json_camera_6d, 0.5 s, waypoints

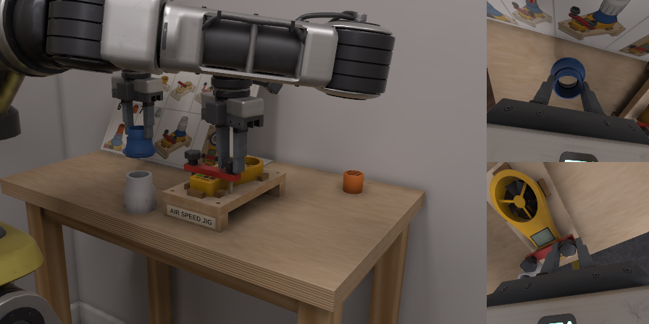R -22 2 878, -1 95 30, 67 23 -70, 30. L -236 -70 1120, -2 95 30, 84 18 -52, 49. Base. Camera 369, 1 -95 -30
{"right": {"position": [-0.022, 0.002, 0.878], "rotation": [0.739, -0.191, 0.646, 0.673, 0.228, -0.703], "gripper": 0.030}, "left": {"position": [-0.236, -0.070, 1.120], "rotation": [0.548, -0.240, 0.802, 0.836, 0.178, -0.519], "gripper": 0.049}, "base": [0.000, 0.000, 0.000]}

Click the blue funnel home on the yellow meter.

{"right": {"position": [-0.022, 0.002, 0.878], "rotation": [0.959, -0.070, 0.275, 0.283, 0.289, -0.914], "gripper": 0.000}, "left": {"position": [-0.236, -0.070, 1.120], "rotation": [0.547, -0.240, 0.802, 0.837, 0.178, -0.518], "gripper": 0.039}, "base": [0.000, 0.000, 0.000]}
